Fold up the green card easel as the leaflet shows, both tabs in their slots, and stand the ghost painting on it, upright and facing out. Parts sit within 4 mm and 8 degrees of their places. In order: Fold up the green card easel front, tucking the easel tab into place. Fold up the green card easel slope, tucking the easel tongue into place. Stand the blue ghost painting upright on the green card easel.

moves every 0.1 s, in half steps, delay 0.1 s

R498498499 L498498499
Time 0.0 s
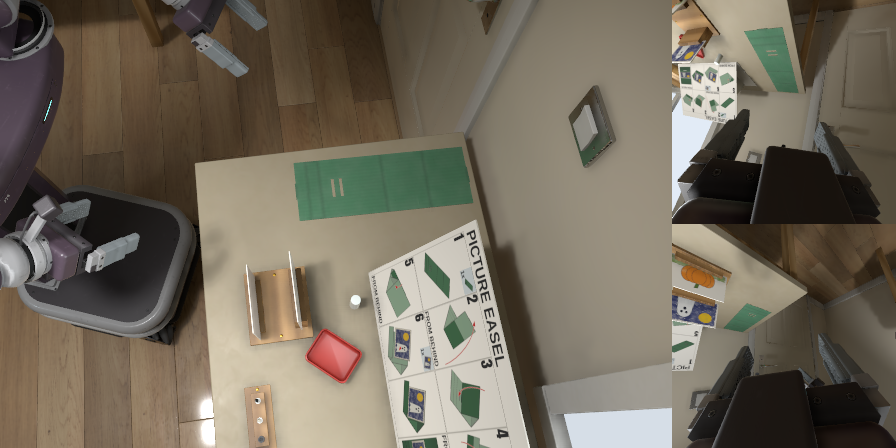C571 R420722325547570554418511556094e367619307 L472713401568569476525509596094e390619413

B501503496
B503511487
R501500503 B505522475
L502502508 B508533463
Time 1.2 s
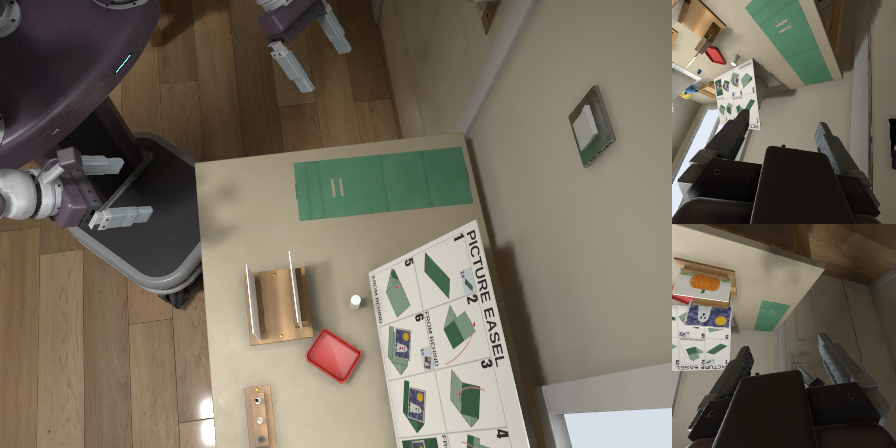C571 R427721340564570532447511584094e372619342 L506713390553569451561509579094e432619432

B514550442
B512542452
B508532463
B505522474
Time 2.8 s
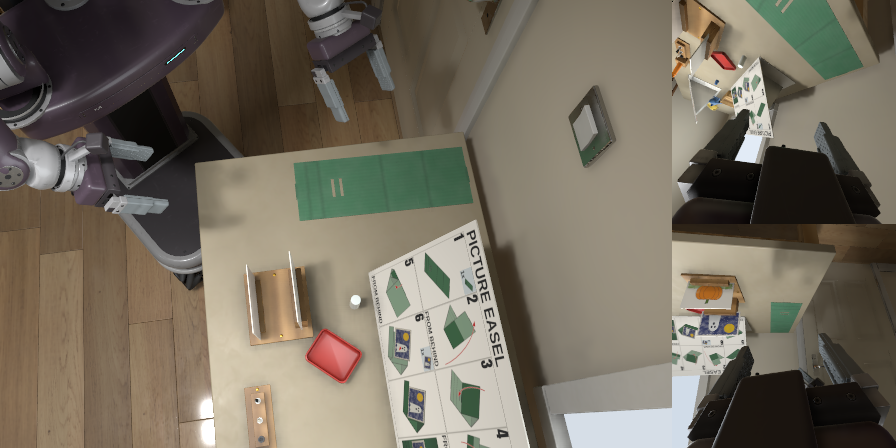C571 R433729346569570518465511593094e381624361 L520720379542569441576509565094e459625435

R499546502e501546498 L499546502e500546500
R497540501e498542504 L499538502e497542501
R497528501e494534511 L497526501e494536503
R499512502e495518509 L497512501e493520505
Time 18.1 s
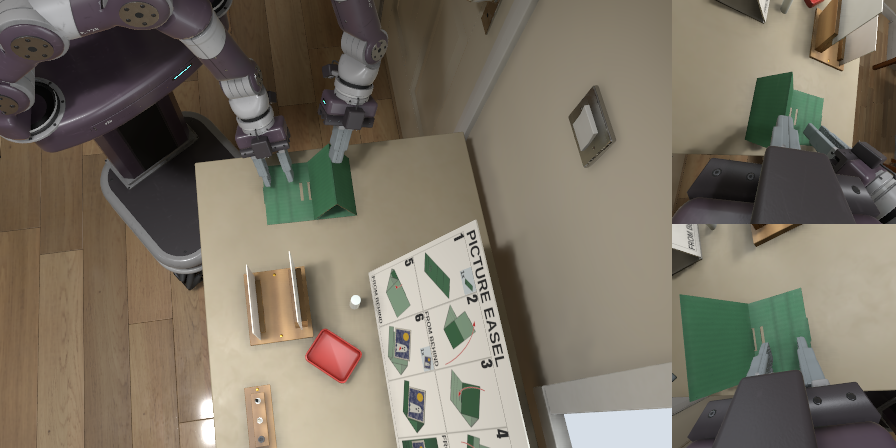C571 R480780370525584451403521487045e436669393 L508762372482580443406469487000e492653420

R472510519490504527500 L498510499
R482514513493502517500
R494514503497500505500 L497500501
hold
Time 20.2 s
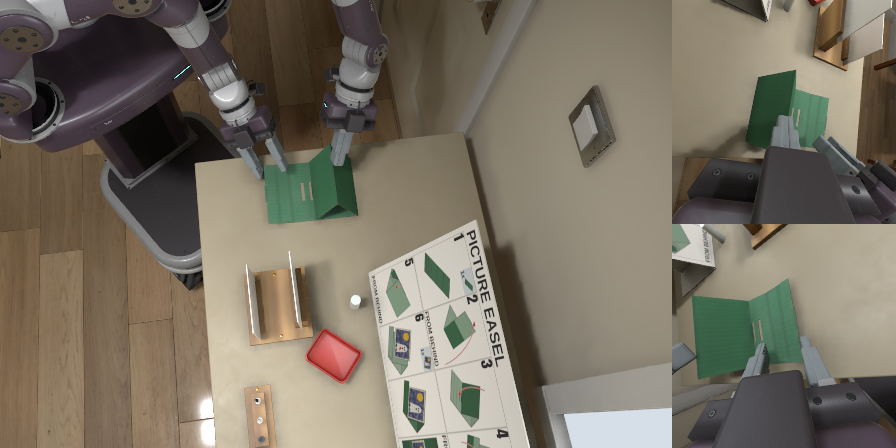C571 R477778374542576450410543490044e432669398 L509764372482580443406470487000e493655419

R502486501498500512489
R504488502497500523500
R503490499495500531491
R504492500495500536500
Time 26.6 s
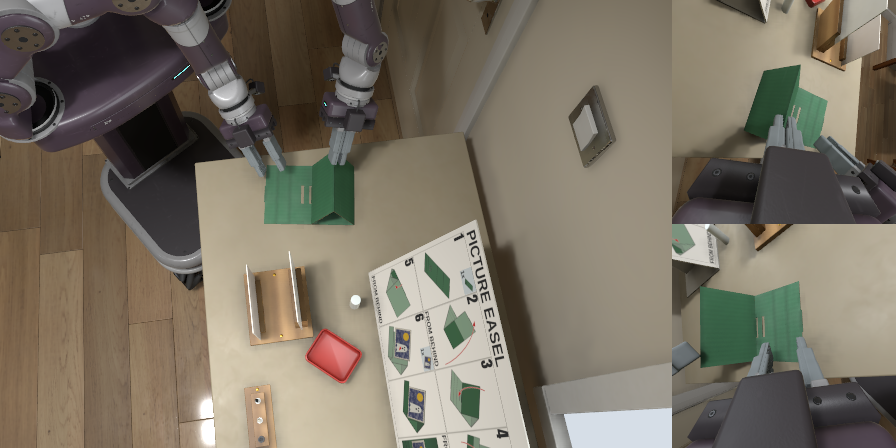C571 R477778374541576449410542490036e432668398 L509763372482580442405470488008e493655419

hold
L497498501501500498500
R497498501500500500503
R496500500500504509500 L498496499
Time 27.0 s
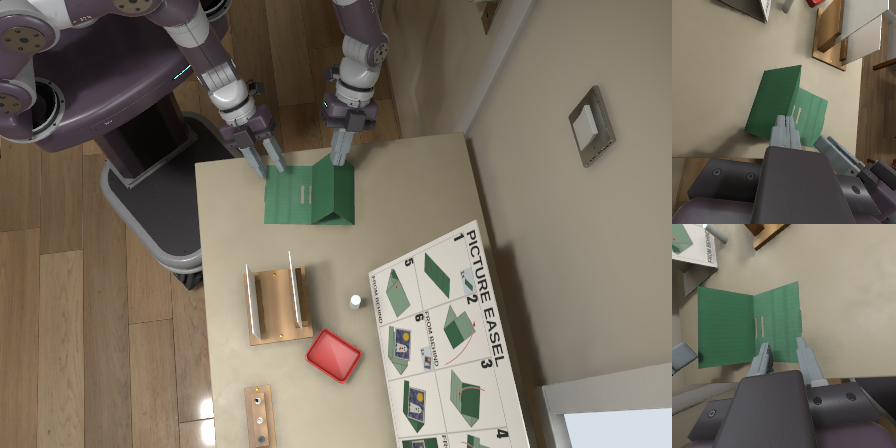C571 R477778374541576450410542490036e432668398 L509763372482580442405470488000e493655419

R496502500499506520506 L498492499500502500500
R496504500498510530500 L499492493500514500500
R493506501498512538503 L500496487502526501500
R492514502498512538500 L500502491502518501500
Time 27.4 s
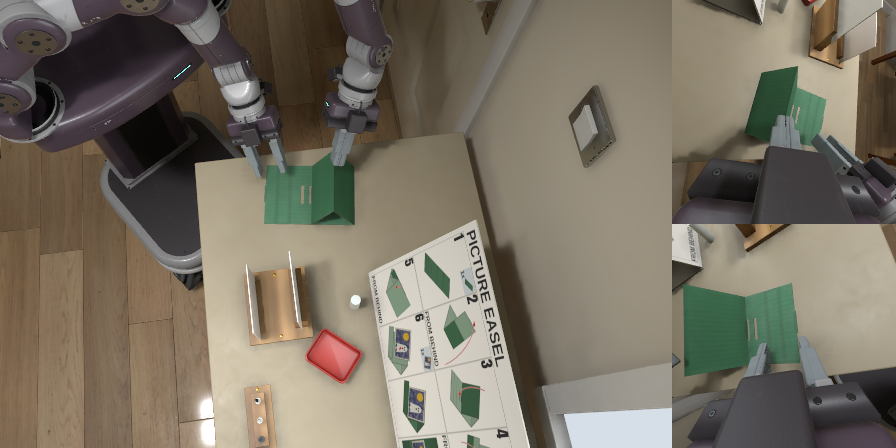C571 R476778374524581447403525495045e435668399 L509762371478580444405470495000e493655419

R494520503497512535500 L499506497500506500500
R494518503499506522500 L497506501
R495512502 L496506500
L496504500
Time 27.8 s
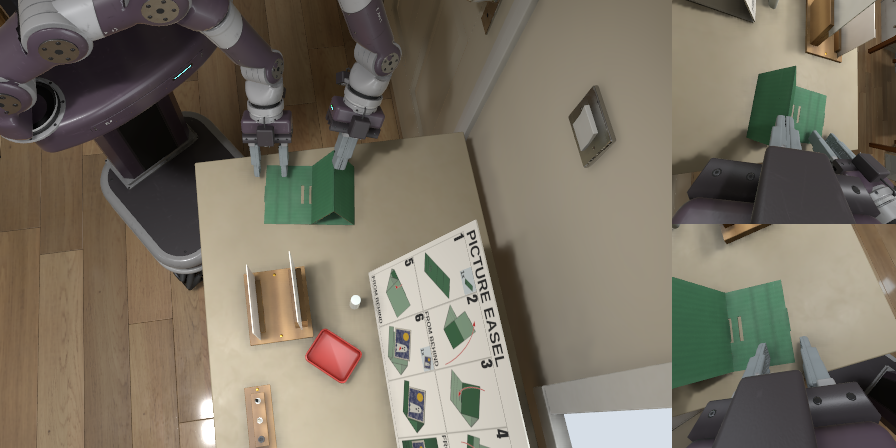C571 R476783374503584446400505501045e440674399 L510764370474580446405469500000e495657418

hold
hold
R503500499
R509500500
R513500500
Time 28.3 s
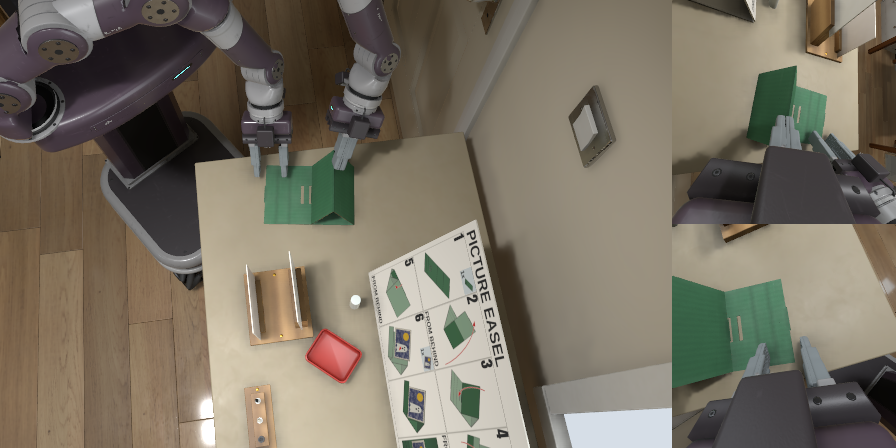C571 R476783374503584446400504501045e440674399 L510764370475580445405470500000e495657418

R514500499
R513500498
R514500499
hold
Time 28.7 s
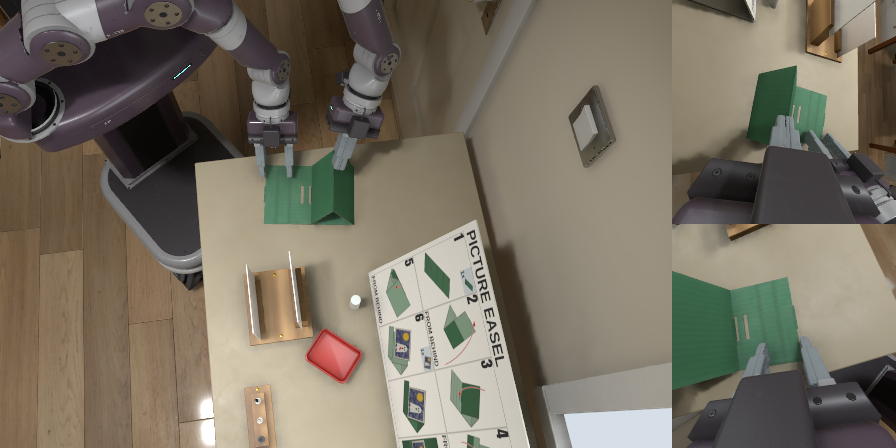C571 R479783374503584446400504501046e441676398 L510764370475580445405470500000e495657418

hold
hold
R504496500500500487500
R504492500501500478500
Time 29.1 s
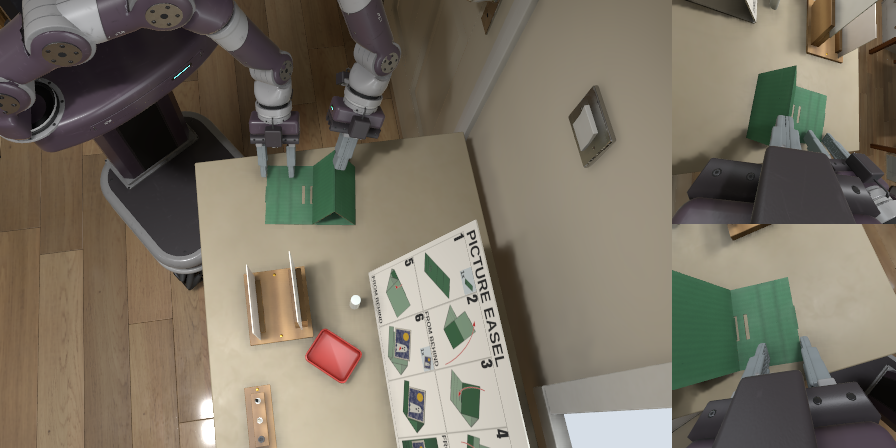C571 R479783374502584445400504501046e442676398 L510764370475580445405470500000e495657418

R503488499501500469500
R500484500499500463500
R499482502500500462500
R499480502501500464500 L493502501
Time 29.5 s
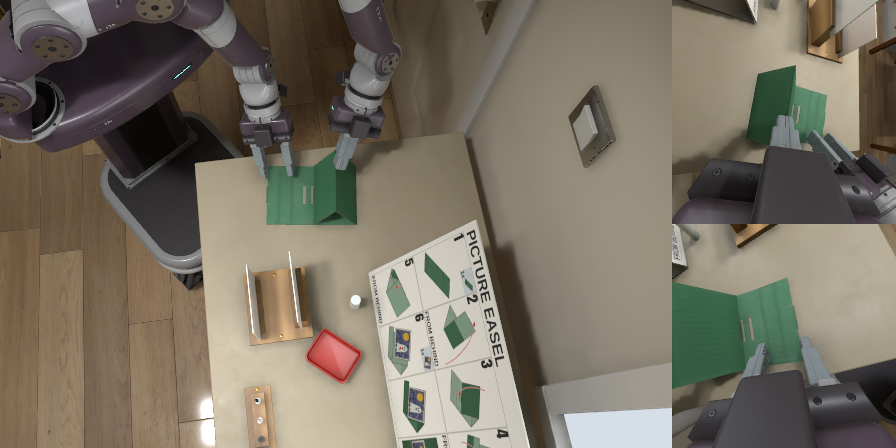C571 R479781374519581445403524501046e438672399 L510764370475580445405470500000e495657418

R501478503501500469500
R504478502500500475490
R504480500499500493500
R506484501499500511488
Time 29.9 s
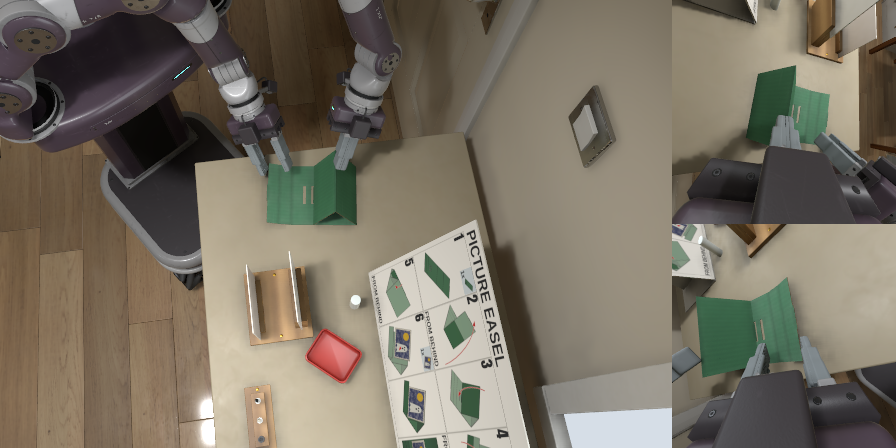C571 R479777374537575445411545501037e434669400 L510764370475580445405470500000e495657418

R505488498499500522500
R505490498499500531491 L496500500
R504492500501500537500
R504496502502500535500
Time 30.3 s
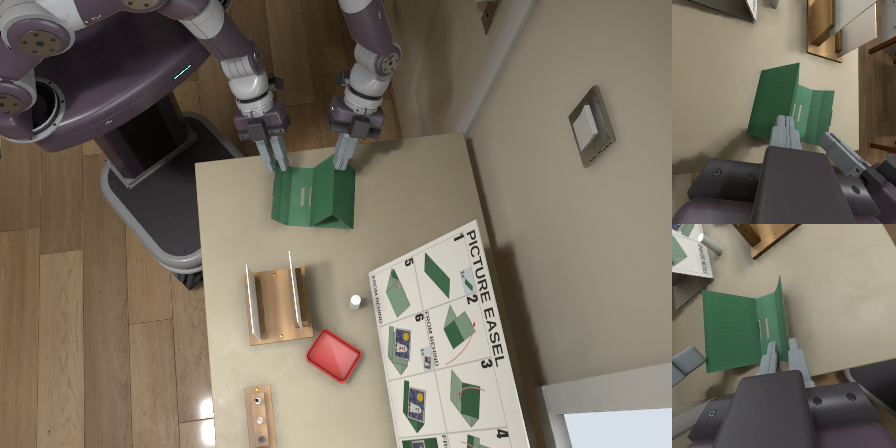C571 R481774374525579445405530501017e435667399 L510764370475580445405470500000e495657418

R502506501501500528500
R499518502500500521500
R499526502500500513500 L496502500
R500528500500500509500
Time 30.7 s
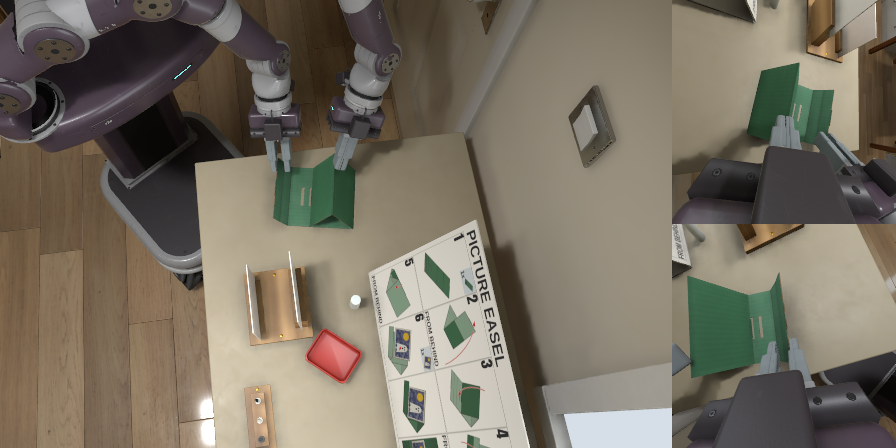C571 R481776374506584445400508501017e439671398 L510764370475580445405470500000e495657418

R504526500501498507500
R507522499502498505509
R506510497501500489500
R505496496499500472515
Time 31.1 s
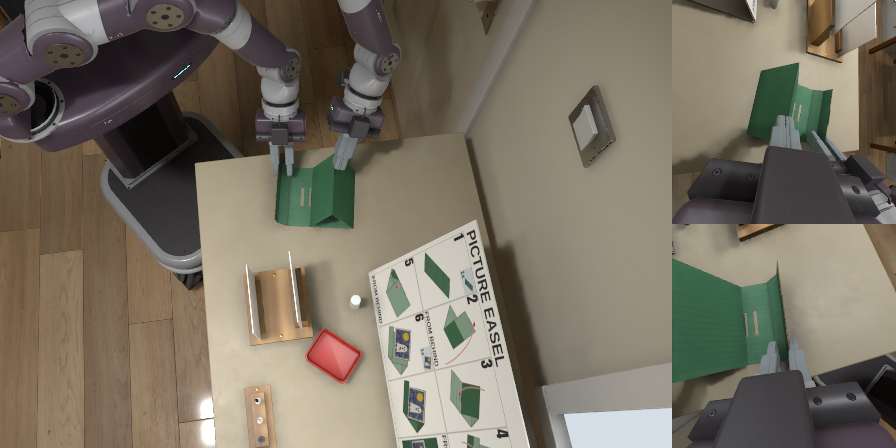C571 R482781375501584446400502501022e442677398 L510764370475580445405470500000e495657418

R508484498499500463500
R512478502500500462500
R515478501501500464500
R515480501501500464500
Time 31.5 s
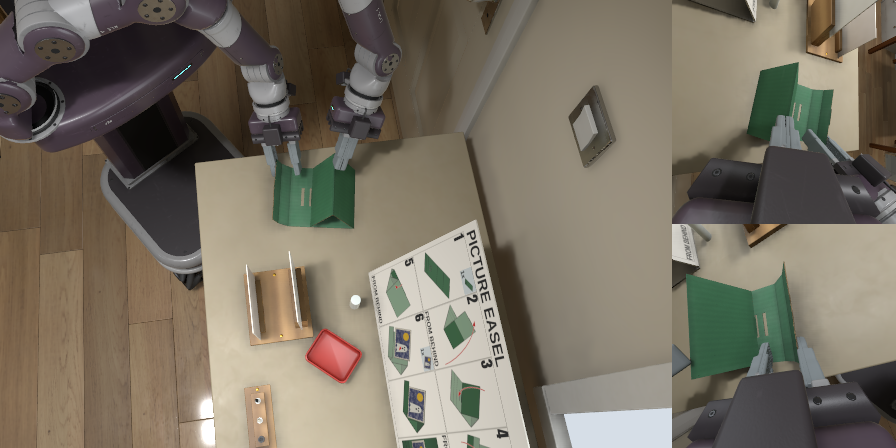C571 R485779374521581445403526501037e439672399 L510764370475580445405470500000e495657418

R518484500499500463500
R521488500499500463500
R521492500499500463500
R518496500500500466500
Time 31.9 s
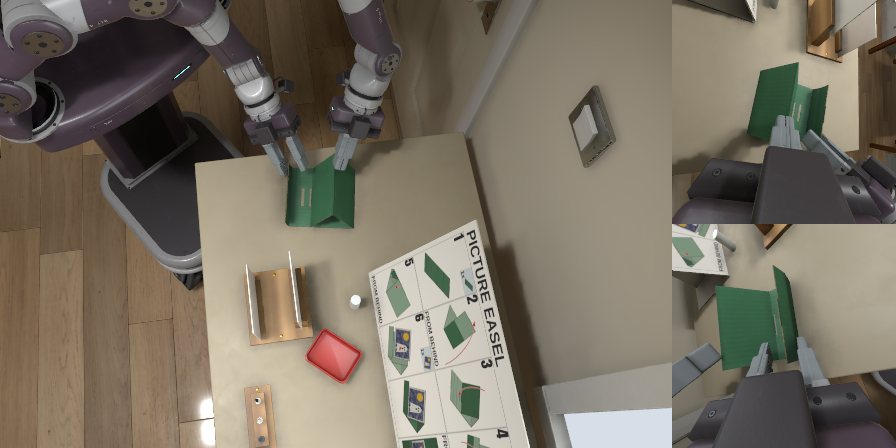C571 R489776374544571445416554501037e436673400 L510764370475580445405470500000e495657418

R511498501501498478500
hold
hold
hold
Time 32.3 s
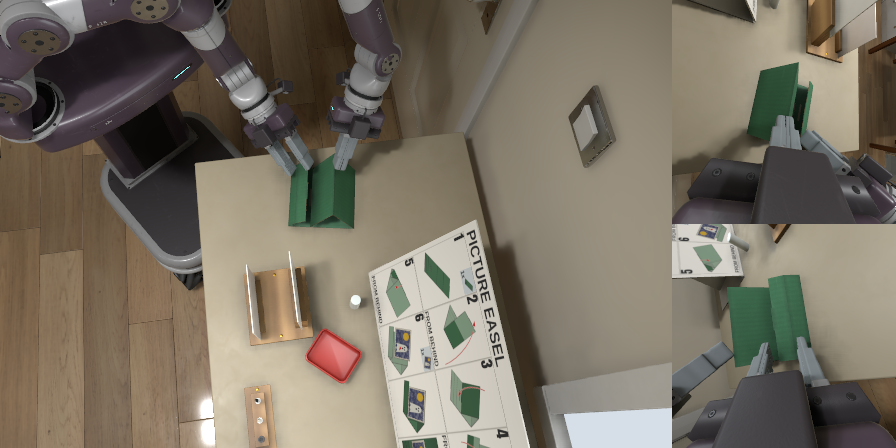C571 R492776374554564445423564501037e436674400 L510764370475580445405470500000e495657418

R494498494499504486500
R489496490500506475494 L496502500
R488500493500504482500
R490504497500502496495
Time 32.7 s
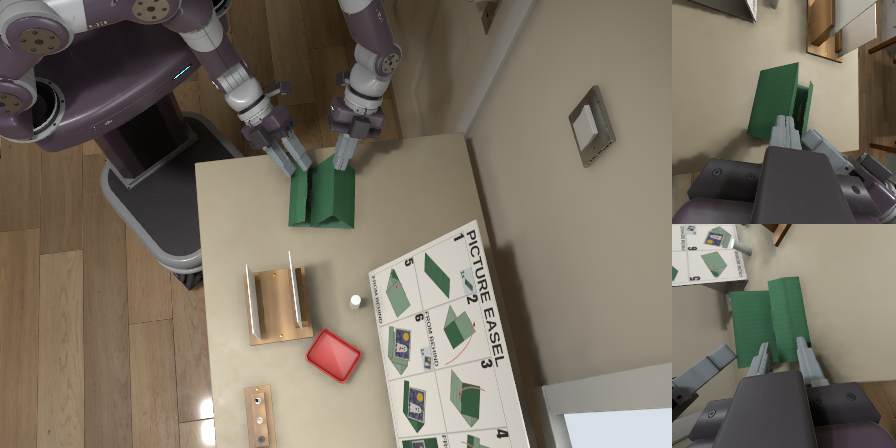C571 R491775373558559444430571502032e436676401 L510764370475580445405470500000e495657418

R495506497500500513500
R498506499500500530500
R501504498500500534500
R502502501501500532500
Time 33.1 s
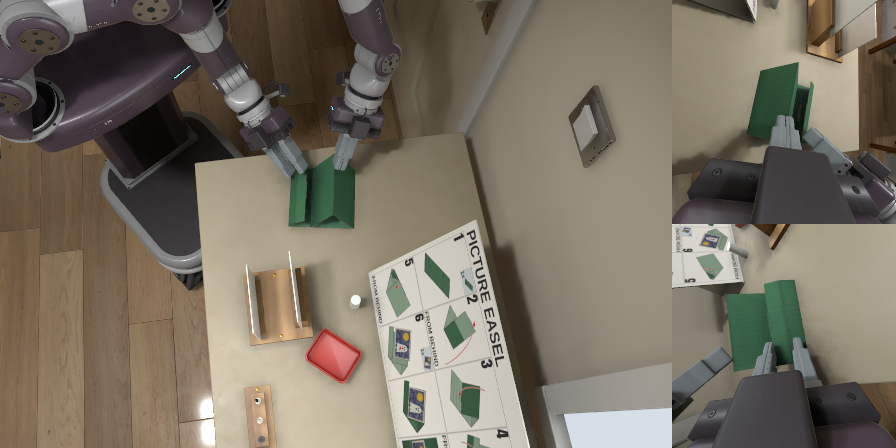C571 R490777373552564443424565503027e436675400 L510764370475580445405470500000e495657418

R502500501503500533500
R500502500502500535500
R500504500501500537500
R500504500501500537500
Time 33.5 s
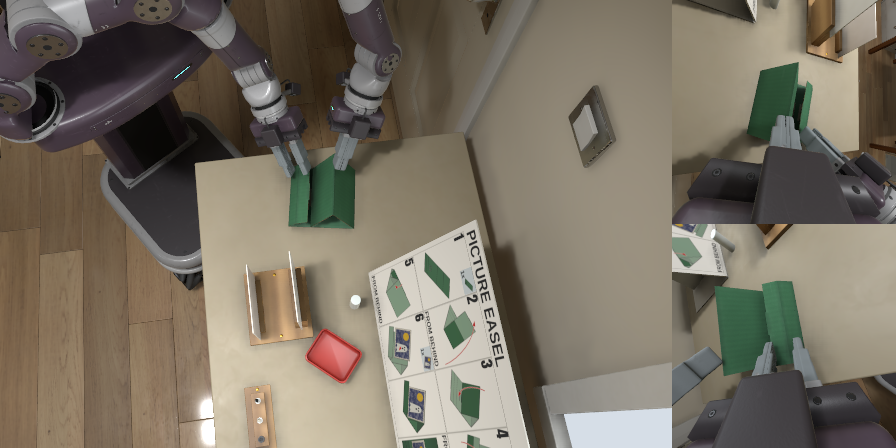C571 R490777373534576444410543503027e439673398 L510764370475580445405470500000e495657418

R498506499502500535500
R497506501502500535497
R496508500500500534500
R493508501501498532496
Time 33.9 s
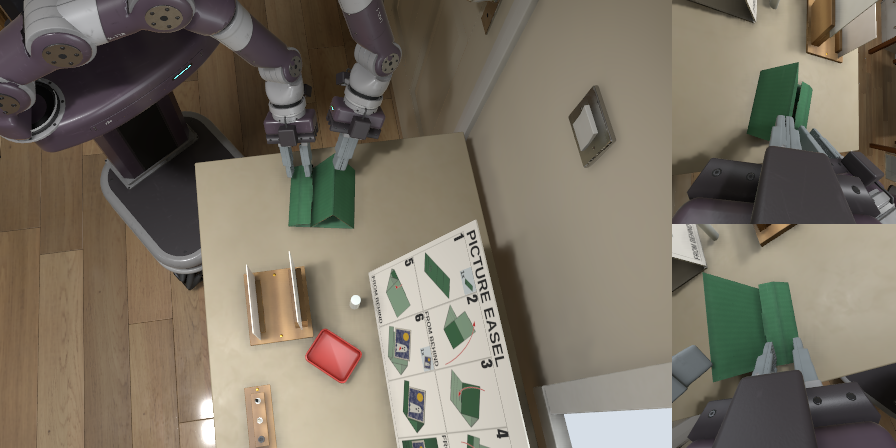C571 R491779373512583445402517504024e442676397 L510764370475580445405470500000e495657418

R491506500500498521500
R491506500500500509496
R489506499
R488506498
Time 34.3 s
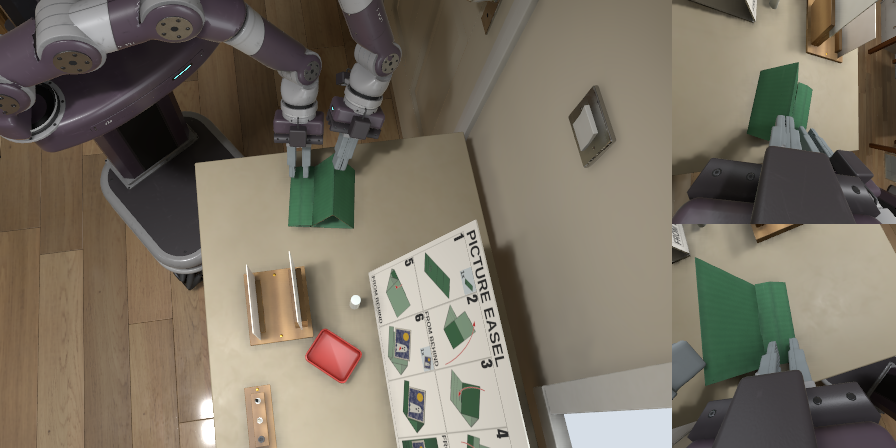C571 R490780373499584445400501503017e444681397 L510764370474580445405469500000e495657418

R488506498501500503495
R489506499501500503500
R492504498
hold
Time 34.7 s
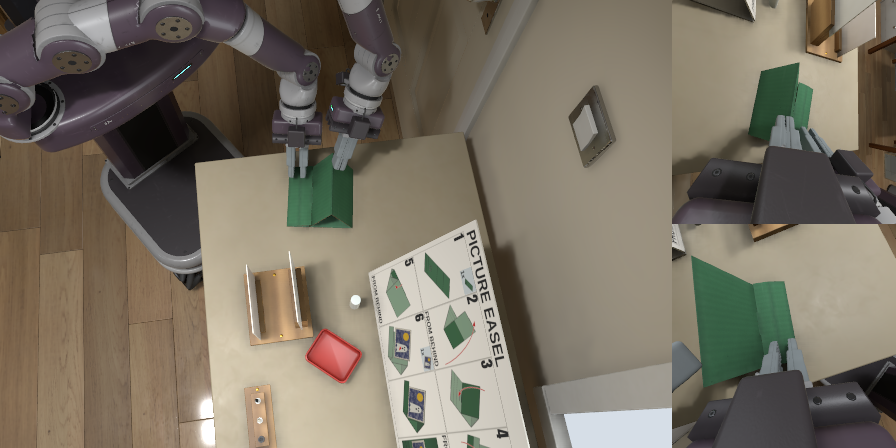C571 R489780373499584446400501504013e444681396 L510764370474580445405469500000e495657417

hold
R492504498499500502496
hold
hold
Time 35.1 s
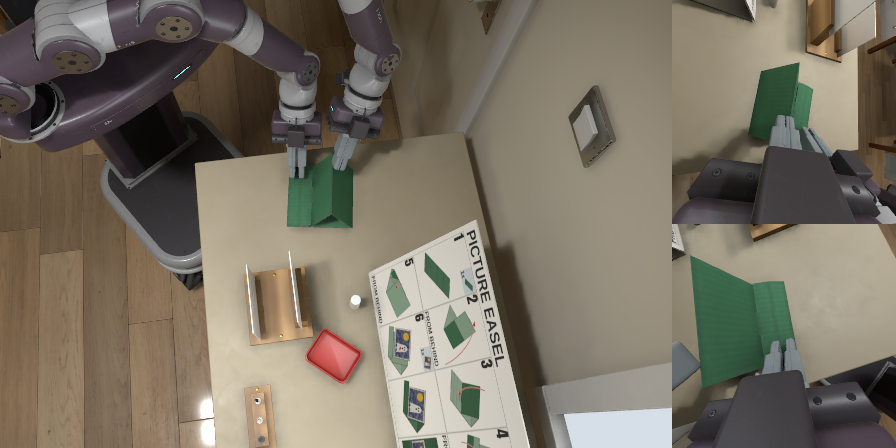C571 R489780373499584446400501504009e444681397 L510764370474580445405469500000e495657417

hold
R494502499500500500522
hold
hold
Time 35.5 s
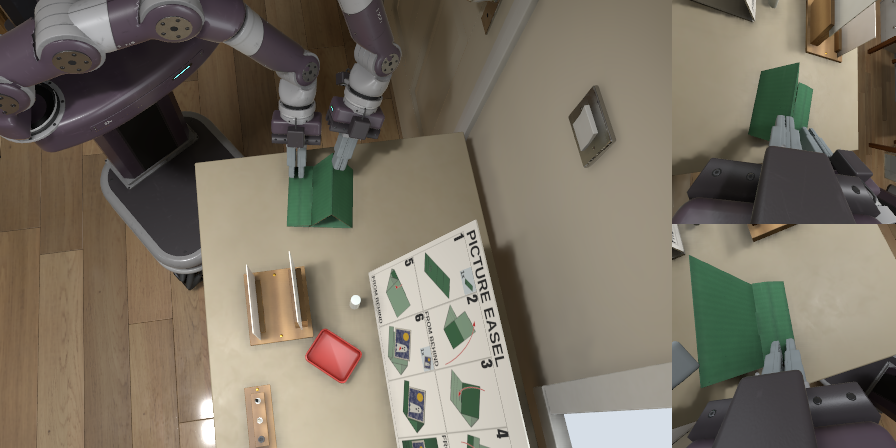C571 R488781373498584446400500504019e444681397 L510764370475580445405470500000e495657418

hold
R501494498500500496510
R499472497499500484500
R496454498499500472500
